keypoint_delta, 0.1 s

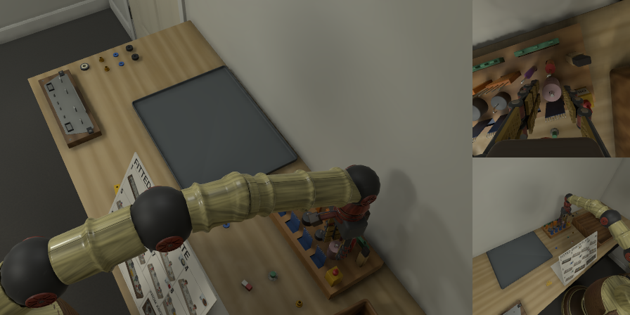R 243 1102 519, -1 100 -1, 26 0 -96, 42. Base. Camera 1196, -1 81 58, 100 1 0

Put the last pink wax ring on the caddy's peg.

R500494500 B500500500
